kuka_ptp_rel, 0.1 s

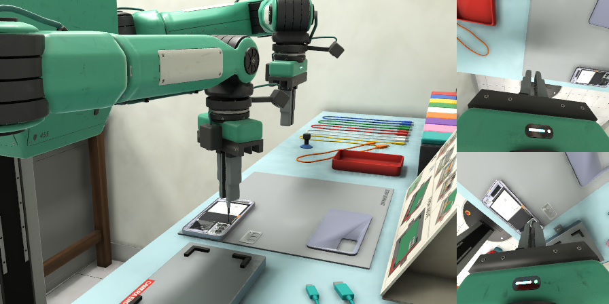R joints 91 32 -92 112 -90 88 -160, 512 -83 65, 1 0 -100, 86 -51 0, 8. L joints 101 47 -95 114 99 -91 66, 521 198 131, -1 0 -100, -1 -100 0, 8. Torso joints 524. Base. Camera 807 -787 337, -38 89 -26, 92 39 0

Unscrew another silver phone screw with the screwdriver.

R: PTP_REL {A1 -0.47, A2 -0.05, A3 0.01, A4 -0.06, A5 -0.46, A6 -0.01, A7 11.82}
R: GRIP(0.0)
L: PTP_REL {A1 -0.29, A2 0.00, A3 -0.18, A4 0.05, A5 -0.33, A6 0.27, A7 0.02}
L: GRIP(9.2)
SET_torso({t1 3.3})
